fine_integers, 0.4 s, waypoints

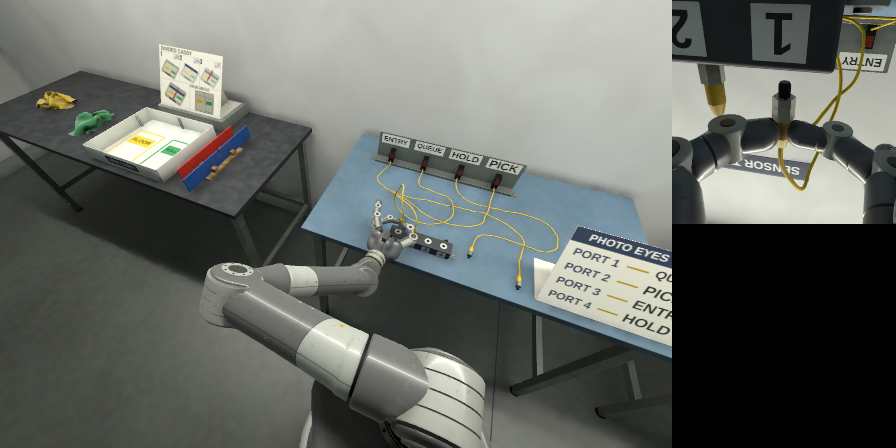R 618 -137 88, 77 -63 -3, 63 77 2, 5, tips 0 -16 157, 30 100 175, 0 12 160, -30 96 176. Base. Camera 16 149 836, 63 -6 -77, -10 -100 0
61777,-13657,8841,5570,15266,-5166,508,0,-1602,15733,3034,9968,17461,0,1236,15993,-3034,9593,17620,0,0,0

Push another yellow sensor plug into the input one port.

61534,-13476,8017,5458,15232,-5283,0,0,-446,15046,3034,9940,17476,0,-795,14721,-3034,9663,17571,18,0,2
